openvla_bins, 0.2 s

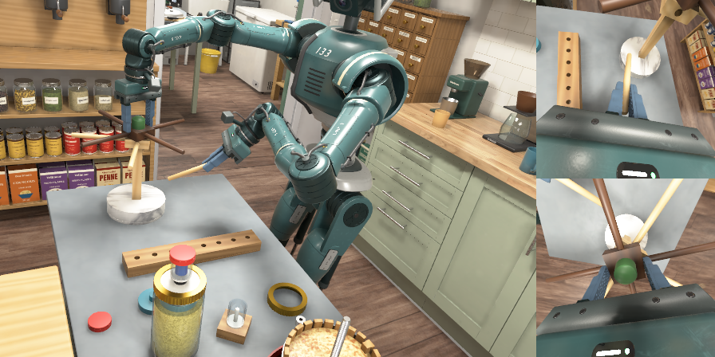R -340 -142 1141, -15 87 46, -60 29 -74, 59. L -161 -36 1167, -79 59 20, -20 -54 82, 11. Base. Camera 1518, 16 -87 -46

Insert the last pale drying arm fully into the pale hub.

128 128 128 128 128 128 114 122 116 140 120 117 153 0 128 128 128
